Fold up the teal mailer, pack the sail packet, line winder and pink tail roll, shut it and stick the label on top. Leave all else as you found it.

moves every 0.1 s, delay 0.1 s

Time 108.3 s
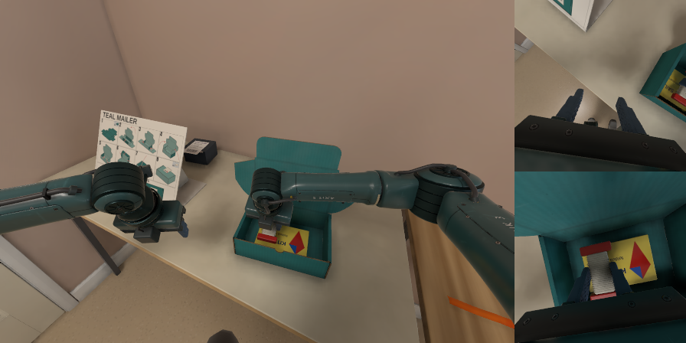C535 R511620352510594532596500471035e578559318 L450601329499594534600500504060e383546277

R500515500
R500508500
R500503500
hold
hold
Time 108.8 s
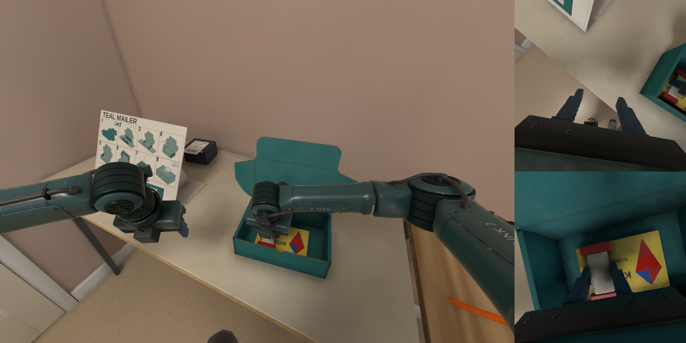C535 R511627352510594533596500471035e577562317 L450601329499594534600500504060e383547277

R500500500500500500517 L483489502501505500503
R500497500 L465478505502510499506
R500478500 L457472506503512499500
R501459499500500500505 L457472506503512499500
R504450494 L458472505502512499500
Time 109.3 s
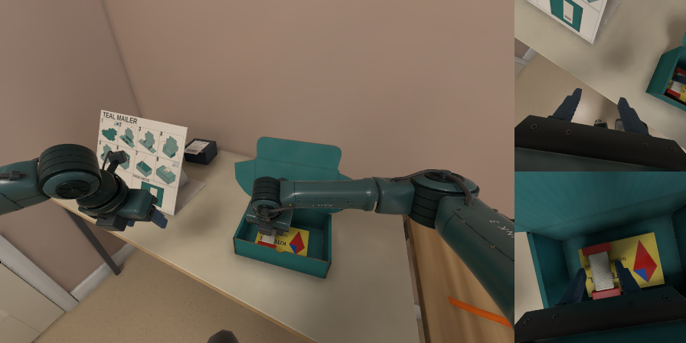C535 R511624352510594533596500471052e578561318 L438593331504593537600499493066e375544266

R508453487 L458473505502513499505
R516458480499499500500 L457473506503513500500
R524466475498498500505 L458473506503512500503
R534478475496495502500 L459473505503512499500
R541489477494492504500 L458473505502512499503
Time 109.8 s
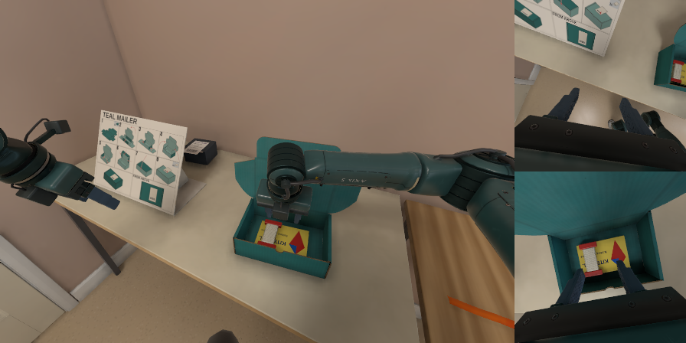C535 R519599342508595532596501474058e587550316 L414577334515591539595498468074e368541249

R546495478493491504500 L458473505502512500500
R547497478493491504504 L459473506503512500503
R547497479493491504500 L458473506503513500500e500494498
R546498479493491504503 L458473505503512500500e501493503
R545497479493491504500 L458474505502512500500e503492508
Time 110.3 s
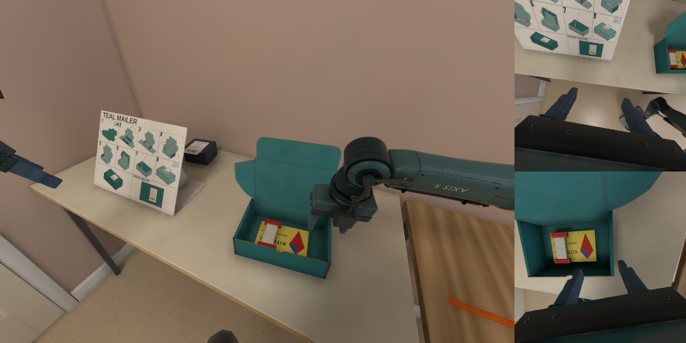C535 R543597331496598521599507489065e614548297 L391563337526589539585498447080e367540245

R542497480493491504500 L459474505502512499505
R527498488 L459474505503512499500
R510499496498498501500 L461475505503511500500
L474485504501507500500
hold
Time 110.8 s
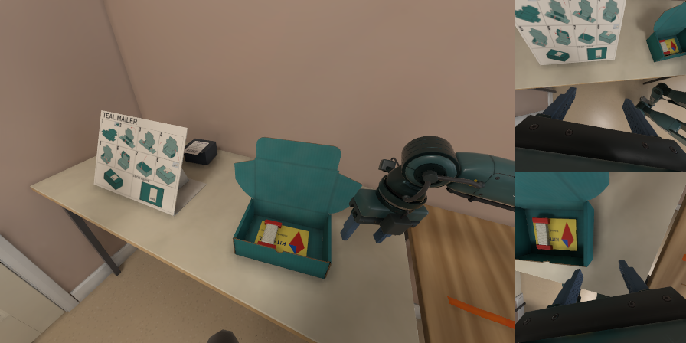C535 R557595324489599512599511499065e627545277 L370549340535586536572499431085e370535253

L499500500500500501500
hold
hold
B500501499
B500503498
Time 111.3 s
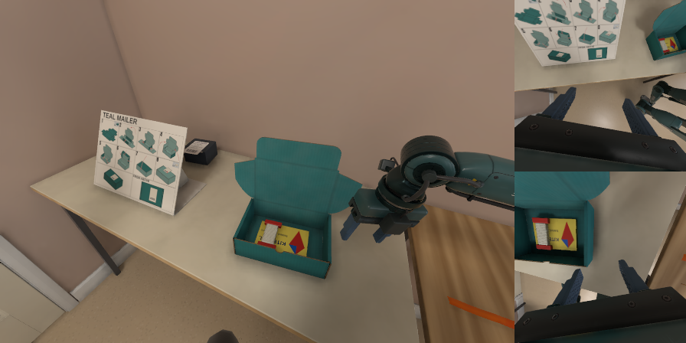C535 R557595324489599512599511499065e627545278 L369549340535586536571500430085e371533255

B501505496
B501507494
B501509492
B501511490
B502513488
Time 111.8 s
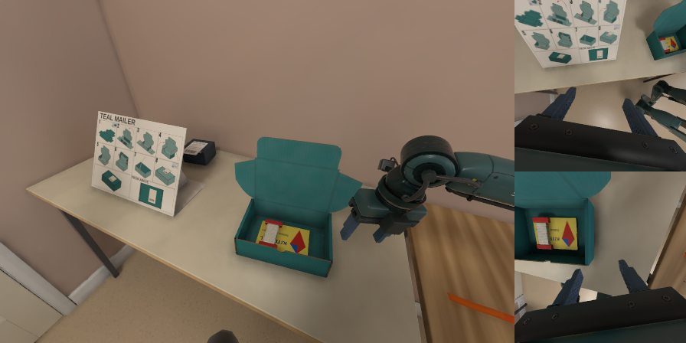C535 R557595324489599512599511499065e627545278 L369549340535587536572500430085e371534255

B502515487
B502518485
B502519483
B503521482
B503522481
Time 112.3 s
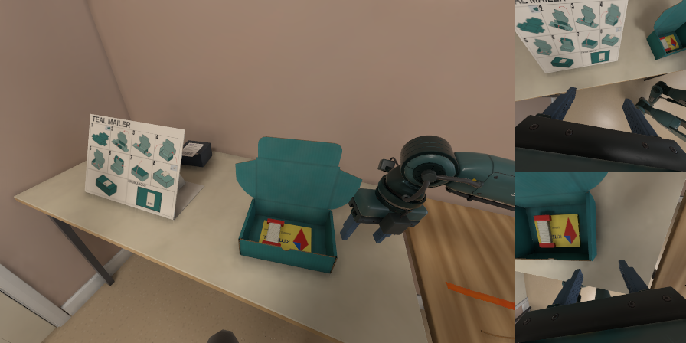C535 R557595324489599512599511499065e627545279 L369549340535587536572500430085e372533254

B503524479
B503526477
B504528476
B504529474
B504530473
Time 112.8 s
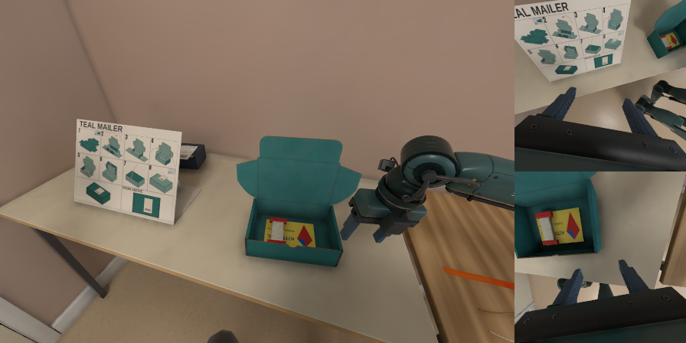C535 R557595324489599512599511499065e628545279 L369549340535587536572500430085e372533254

B504532472
B504533472
B505534470
B505535469
B505537468
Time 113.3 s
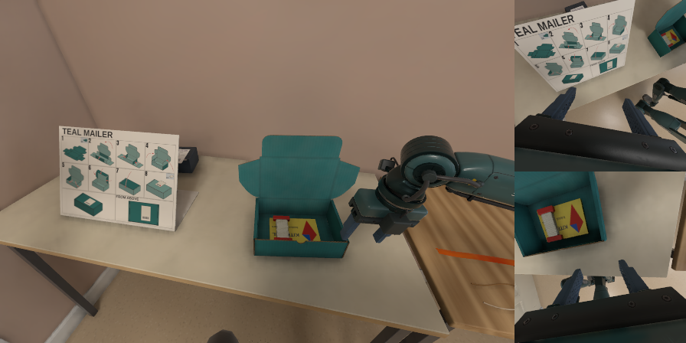C535 R557595324489599512599511499065e628545279 L369549340535587536572500430085e372533254

B505538467
B506539466
B506539465
B506540465
B505540465
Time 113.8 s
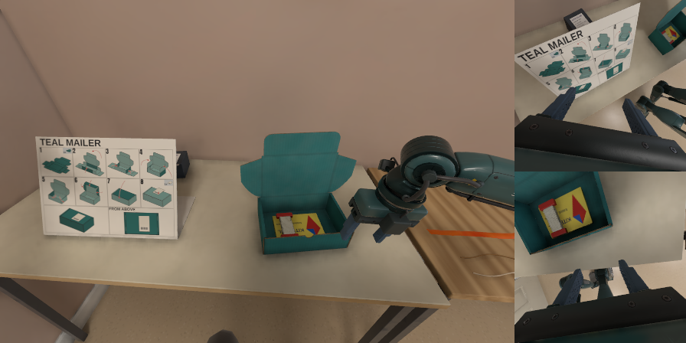C535 R557595324489599512599511499065e628545279 L369549340535587536571500430085e373533253

L500500500 B505540465
B506540465
B506542464
B506542463
B506541464
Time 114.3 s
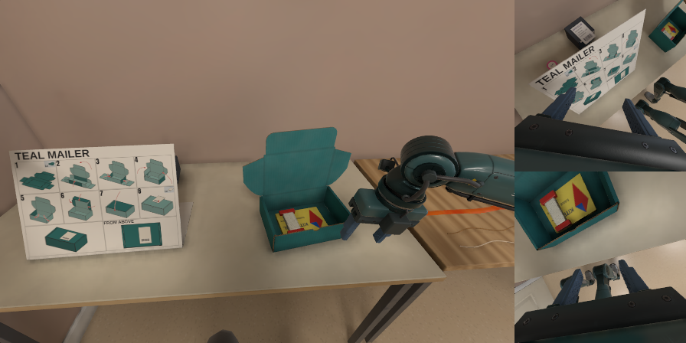C535 R557595324489599512599511499065e628545279 L369549340535587536571500430085e373533253

B506541464
B506541464
B506541464
B506540465
B506540465
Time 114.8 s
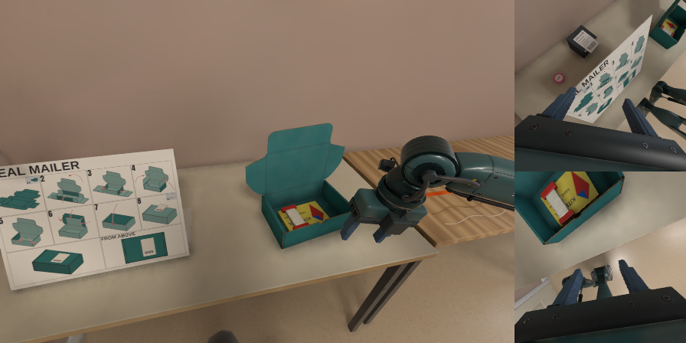C535 R557595324489599512599511499065e628545279 L369549340535587536572500430085e373533254

B505540465
B505539466
B505538466
B505537467
B505536469
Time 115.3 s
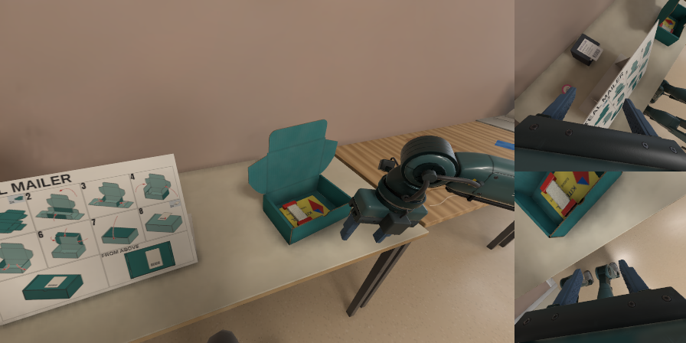C535 R557595324489599512599511499065e628545279 L369549340535587536571500430085e373533254

B505535470
B505533471
B504532472
B504532472
B504530474
